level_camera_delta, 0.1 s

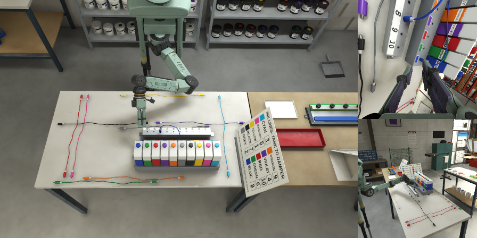R -181 1299 732, 4 69 -72, 31 -70 -65, 23. Base. Camera 1434, 2 86 51, 100 -3 0

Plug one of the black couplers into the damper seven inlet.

R500491514512460535500 B500500500
